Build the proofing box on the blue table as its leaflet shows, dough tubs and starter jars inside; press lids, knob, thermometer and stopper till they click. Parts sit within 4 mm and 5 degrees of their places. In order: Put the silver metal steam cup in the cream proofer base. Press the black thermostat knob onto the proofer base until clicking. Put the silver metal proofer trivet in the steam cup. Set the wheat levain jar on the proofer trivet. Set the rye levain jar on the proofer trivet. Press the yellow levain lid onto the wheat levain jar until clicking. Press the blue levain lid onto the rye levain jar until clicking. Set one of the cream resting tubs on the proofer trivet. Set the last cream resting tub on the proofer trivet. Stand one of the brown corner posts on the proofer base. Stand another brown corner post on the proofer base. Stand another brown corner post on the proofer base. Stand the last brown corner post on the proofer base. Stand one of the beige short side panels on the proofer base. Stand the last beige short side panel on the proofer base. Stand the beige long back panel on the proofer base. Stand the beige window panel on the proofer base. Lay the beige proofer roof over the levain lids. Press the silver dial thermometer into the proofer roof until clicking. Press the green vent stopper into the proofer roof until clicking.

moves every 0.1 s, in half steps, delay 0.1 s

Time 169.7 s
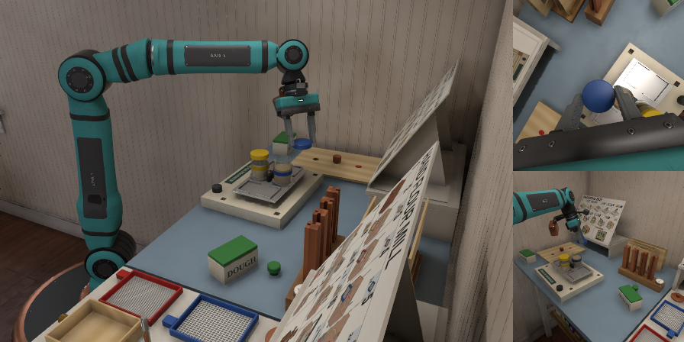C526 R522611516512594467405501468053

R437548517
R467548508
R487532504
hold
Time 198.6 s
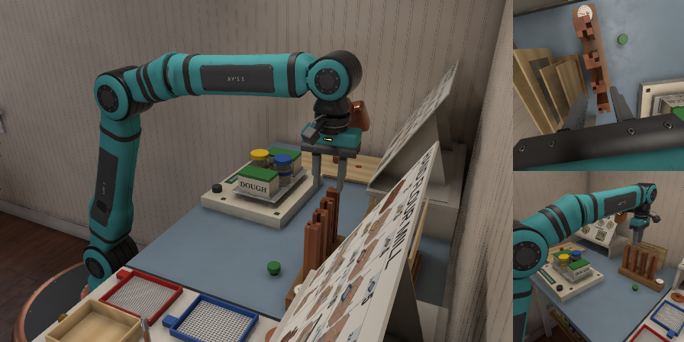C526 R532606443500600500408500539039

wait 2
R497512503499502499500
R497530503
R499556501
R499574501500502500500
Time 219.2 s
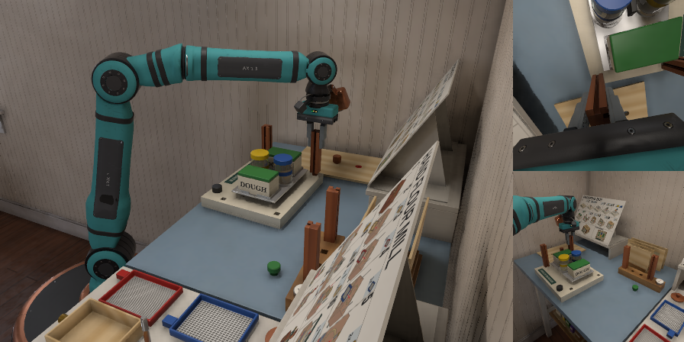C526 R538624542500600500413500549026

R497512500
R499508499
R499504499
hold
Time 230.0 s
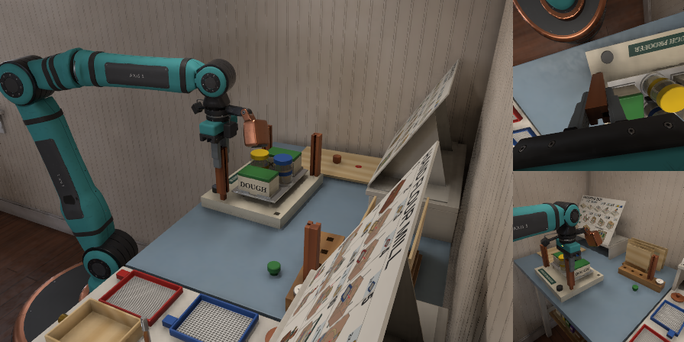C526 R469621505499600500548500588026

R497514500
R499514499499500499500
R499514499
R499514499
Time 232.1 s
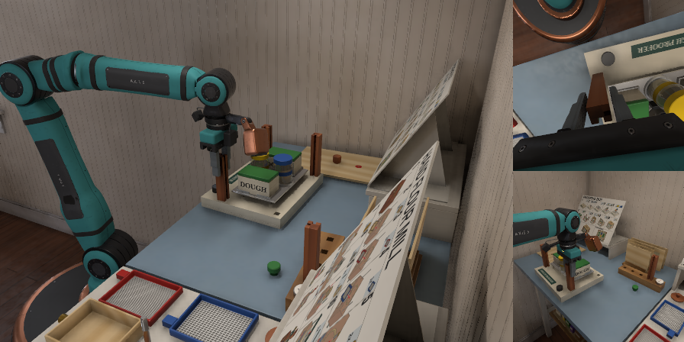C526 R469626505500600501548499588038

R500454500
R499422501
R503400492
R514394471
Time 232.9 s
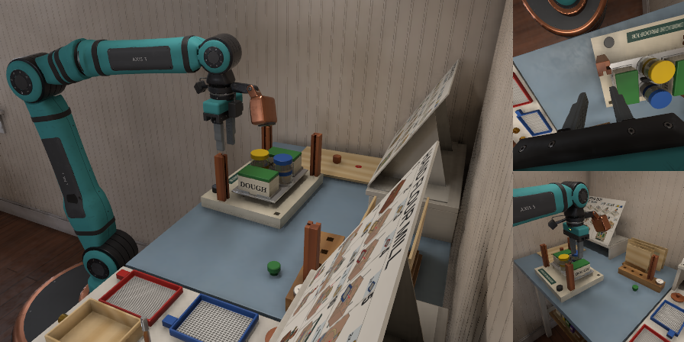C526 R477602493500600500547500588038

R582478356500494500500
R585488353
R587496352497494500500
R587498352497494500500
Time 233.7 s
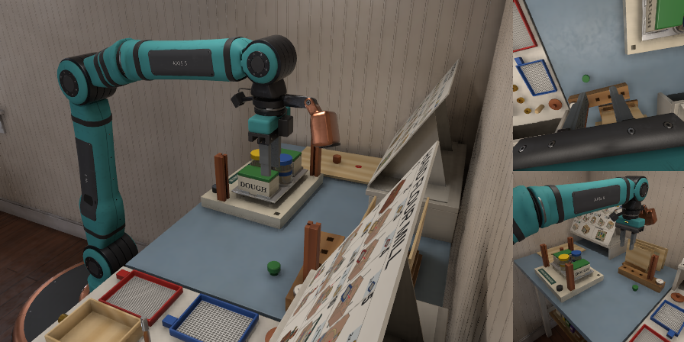C526 R504600449500600501542499591038

R584504357499496501500
R576510369499496501500
R562518393
R540530431499498499500
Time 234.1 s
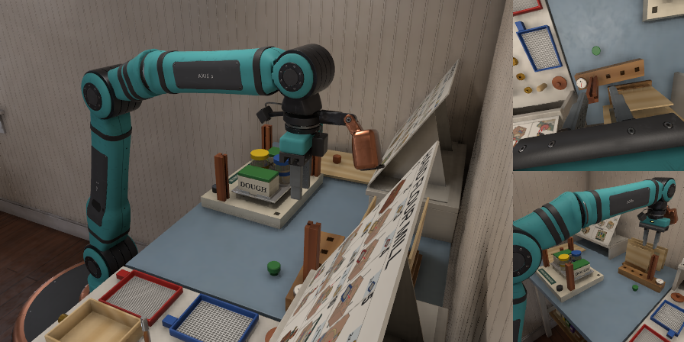C526 R518601426500600500540500592038

R520532466
R506522489
R500510497
hold
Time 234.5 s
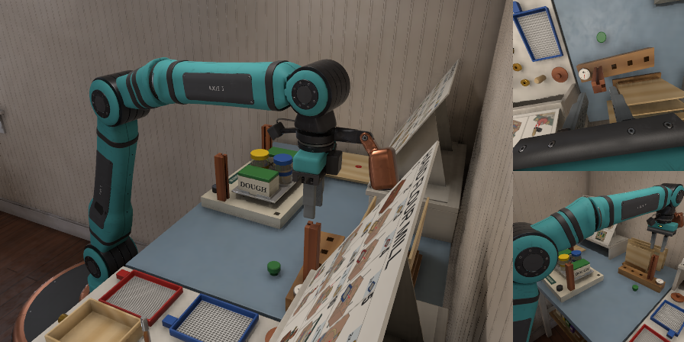C526 R522605419500600500539500592038

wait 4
R498496504
hold
hold
R498496504
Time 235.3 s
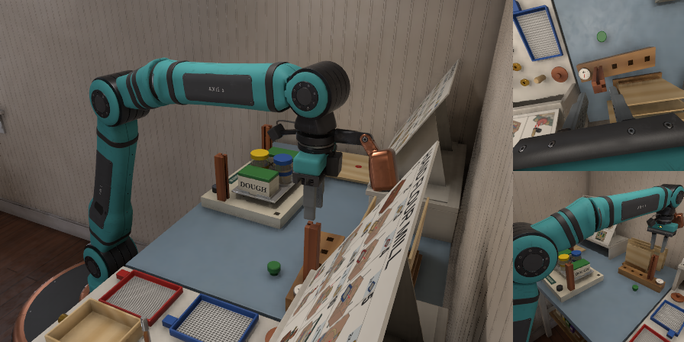C526 R522606419500600500539500592038

hold
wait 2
R497512503
R499530501
R499558501
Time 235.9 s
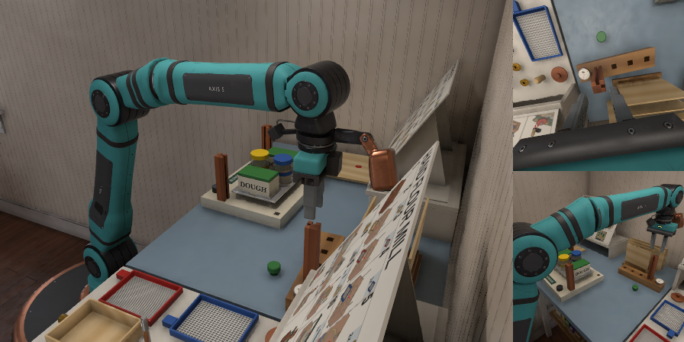C526 R522606419500600500539500592038

R499576501
R497580503
R497574503
R497556503
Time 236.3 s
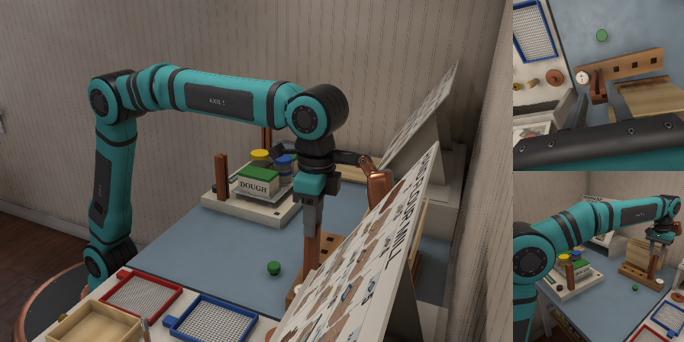C526 R522617419500600500539500592038

R499538501
R499520501
R500508503
hold
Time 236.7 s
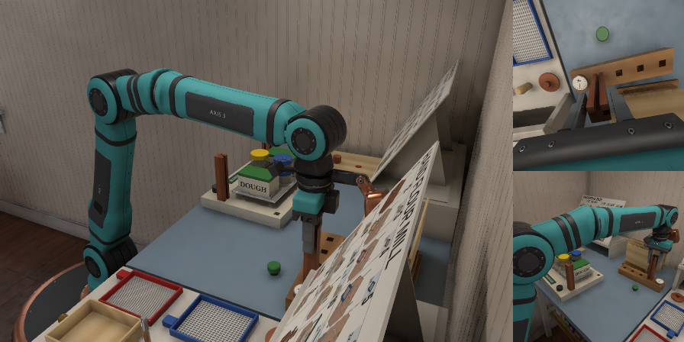C526 R522625419500600500539500592038

R498498504500500500462
hold
hold
hold
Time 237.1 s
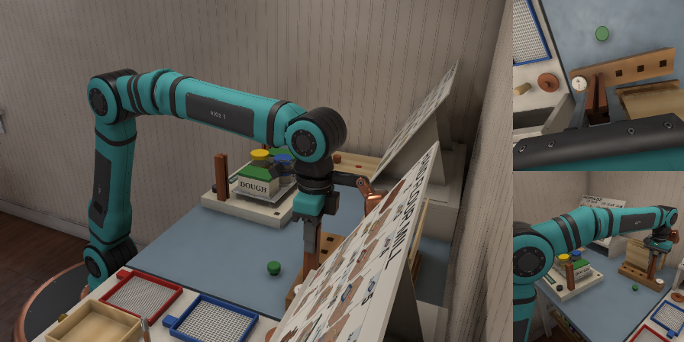C526 R522626419500600500539500592026

R499496501
R499486501
R499472501
R499450501
R497434503
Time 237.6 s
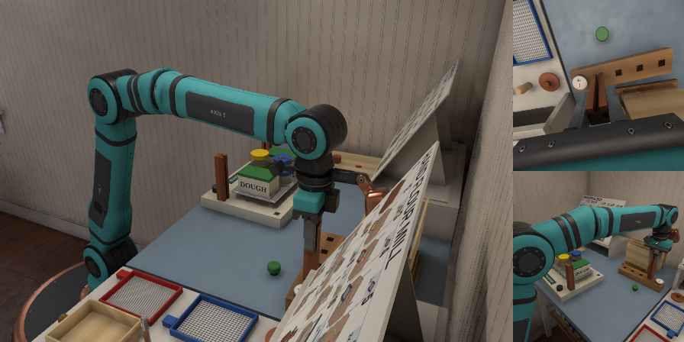C526 R522624419500600500539500592026

R497434503
R497446503
R499466501
hold
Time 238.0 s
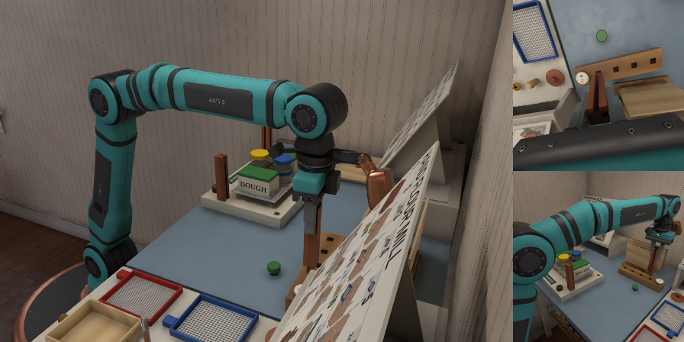C526 R522614419500600500539500592026

hold
hold
R498480504
R497460508
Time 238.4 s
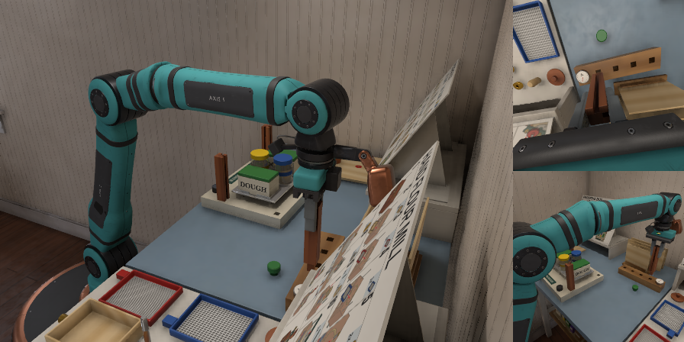C526 R522613419500600500539500592026

R495430521
R491408541500502500500
R483402574500504500500
R477410609
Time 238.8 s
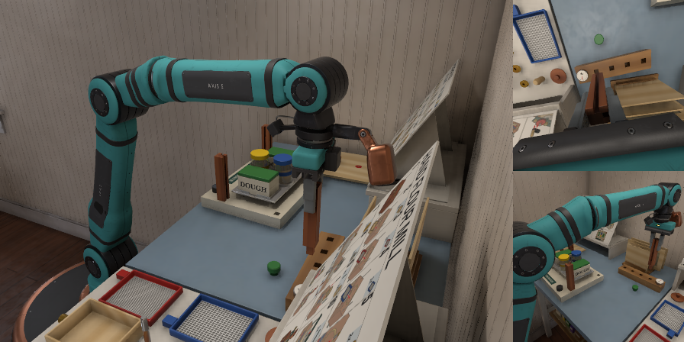C526 R521602423500600500540500592026

R470430637500504500500
R465450653500506500500
R461472659500508500500
R459488664500508500500
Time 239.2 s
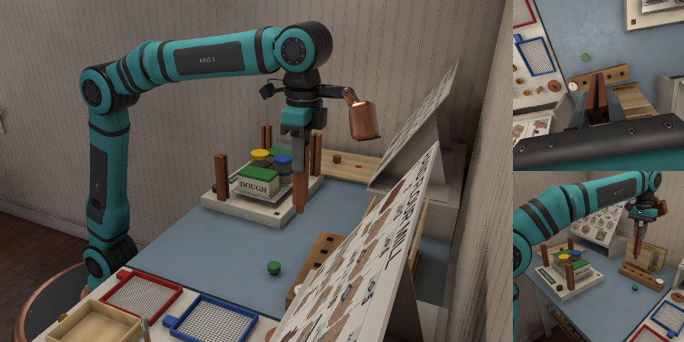C526 R517592444500600499542500591026

R456506663501508499500
R458526659
R462556642501506499500
R468586623
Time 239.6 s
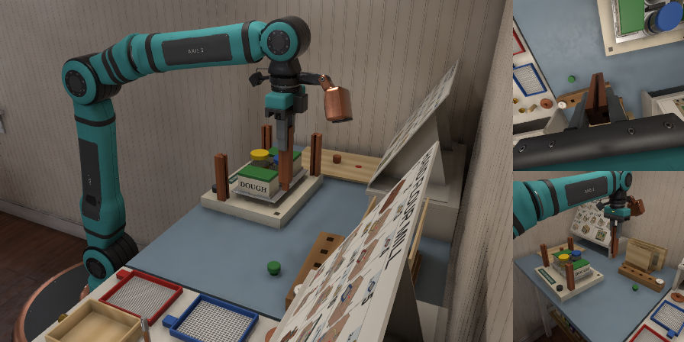C526 R510594470500600499546500589026

R477608588501504501500
R484614557501504501500
R491598529
R495574512
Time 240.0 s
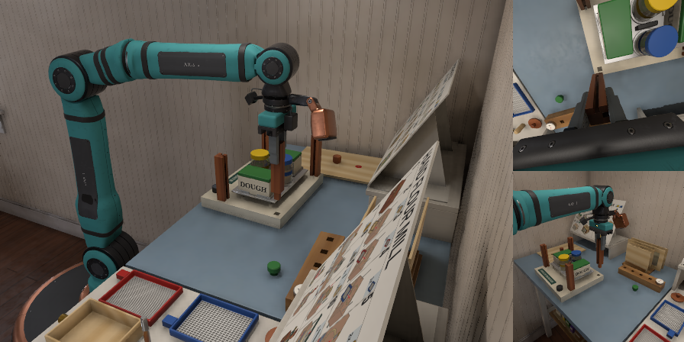C526 R507611484500600500548501588026

R497542506
R497520503
hold
hold
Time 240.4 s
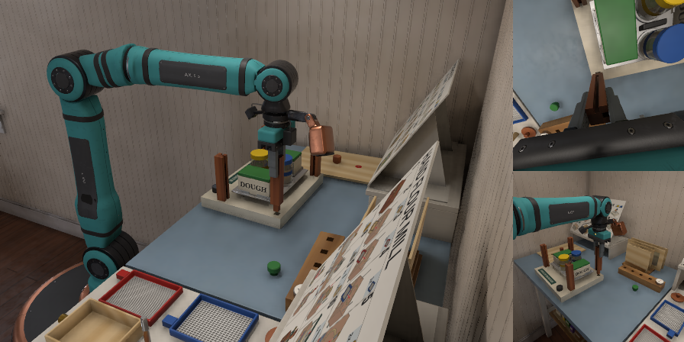C526 R506618485500600500548500587026

hold
hold
hold
hold
R499498499
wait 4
R497500500
R497502500
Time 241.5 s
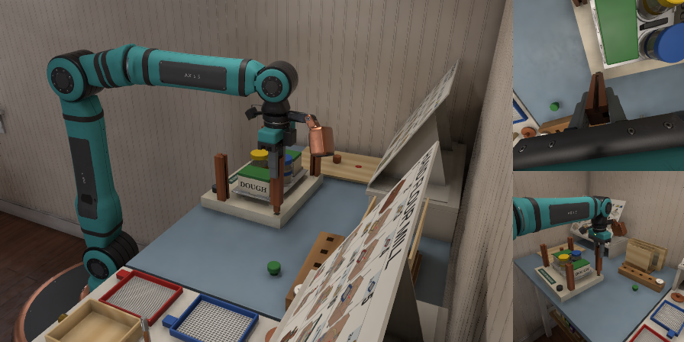C526 R507618485500600500548500588026

R499506501
R499510501
R499512501
R499514501
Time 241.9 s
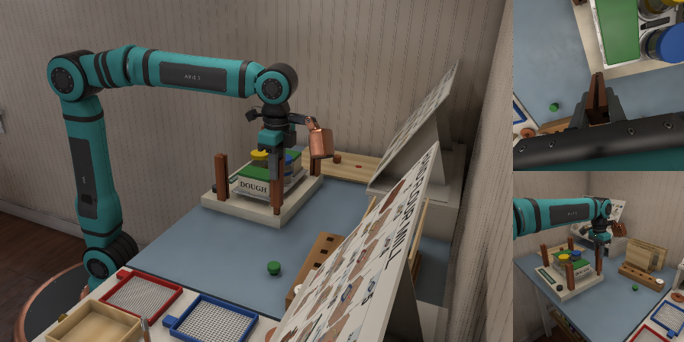C526 R507620485500600500548500588026

R499512501
R499512501
R497514500
R497514500
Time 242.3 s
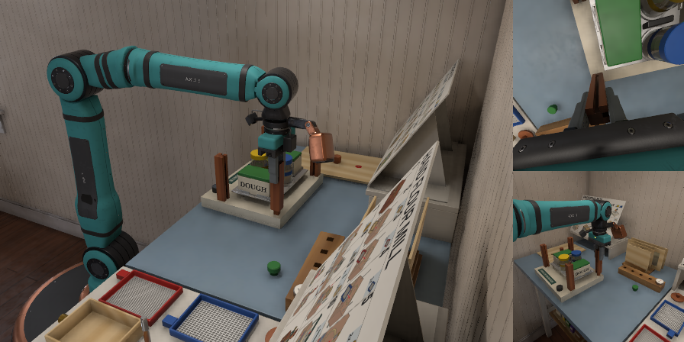C526 R507622485500600500548500588026

R497512500
R499512501
R499512501
R499512501
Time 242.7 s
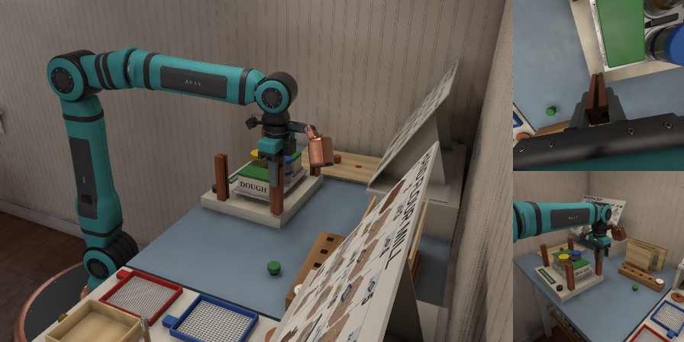C526 R507625485500600500548500588026

hold
hold
R497502500500500500512
hold
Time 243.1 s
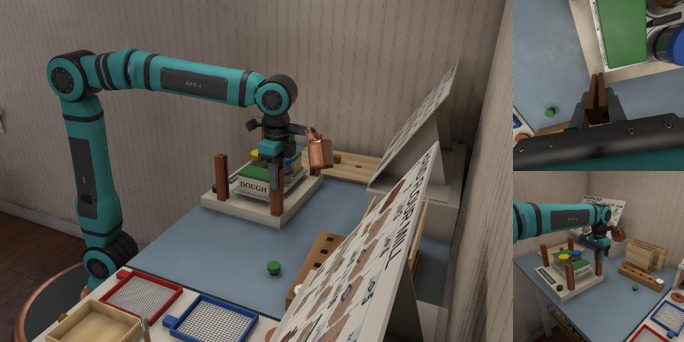C526 R506626485500600500548500588026

hold
hold
R499496501
R499482501
R499464501
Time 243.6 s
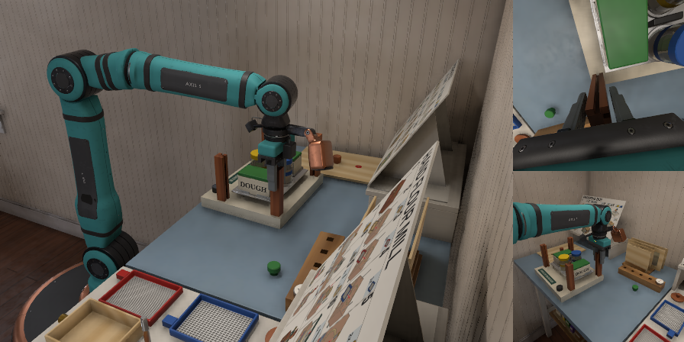C526 R506627485500600500548500588038

R499432501499502499500
R500404500499504499500
R518400484500518500500
R543414461500536500497
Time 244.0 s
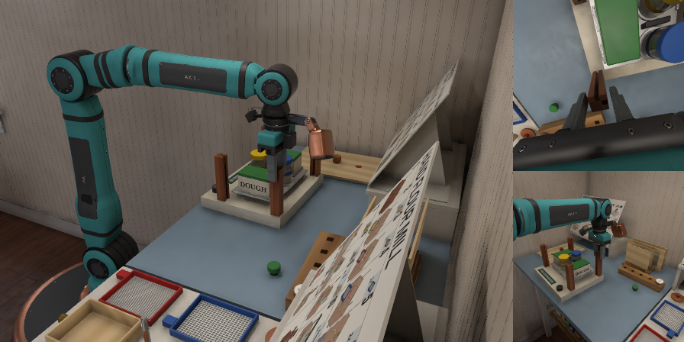C526 R507618485500600500549500587038

R571442436501558501500
R588464421500576500493
R595482414500588500500
R594490413500596500493
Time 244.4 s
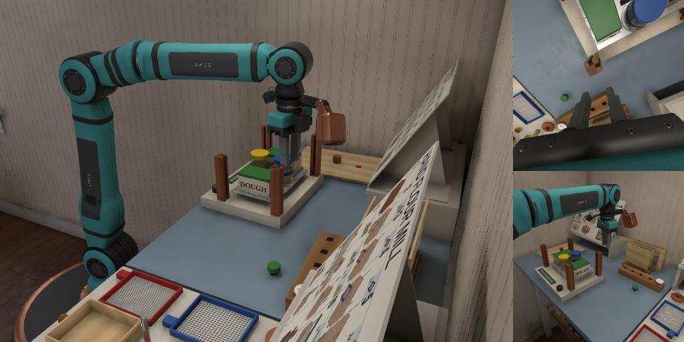C526 R516606477500600500571500571028

R592496414500598500500
R592500417500600500500
R594502416500598500500
R596504416500598500500
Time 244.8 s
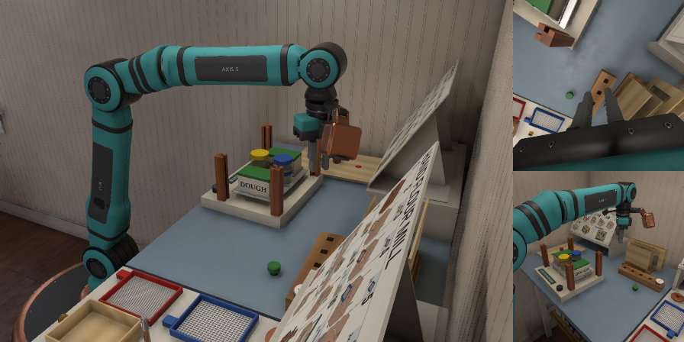C526 R532605463500600500597500523021

R597508413499590499500
R594514416500582500500
R574524433500562500500
R550536457500538500500
